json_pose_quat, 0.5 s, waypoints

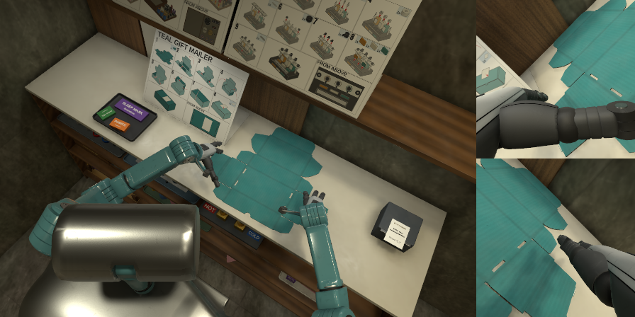R 556 -184 845, -10 0 -99, 99 1 -10, 29, tips 56 104 75, 27 143 97, 4 153 102. L 523 202 864, -10 1 -99, -99 -1 10, 96, tips 104 19 72, 26 -131 110, 4 -154 102. Base. Camera 17 -193 1945, 47 25 -85, 53 -84 5
{"right": {"position": [0.556, -0.184, 0.845], "rotation": [0.035, -0.701, -0.711, 0.037], "gripper": 0.029, "thumb": [0.056, 0.104, 0.075], "index": [0.027, 0.143, 0.097], "middle": [0.004, 0.153, 0.102]}, "left": {"position": [0.523, 0.202, 0.864], "rotation": [0.033, 0.709, -0.703, -0.038], "gripper": 0.096, "thumb": [0.104, 0.019, 0.072], "index": [0.026, -0.131, 0.110], "middle": [0.004, -0.154, 0.102]}, "base": [0.000, 0.000, 0.000]}

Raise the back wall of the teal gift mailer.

{"right": {"position": [0.561, -0.183, 0.820], "rotation": [0.034, -0.702, -0.711, 0.036], "gripper": 0.030, "index": [0.027, 0.144, 0.096]}, "left": {"position": [0.549, 0.178, 0.820], "rotation": [0.037, 0.709, -0.703, -0.035], "thumb": [0.114, 0.012, 0.058], "index": [0.026, -0.138, 0.104], "middle": [0.004, -0.153, 0.102]}}
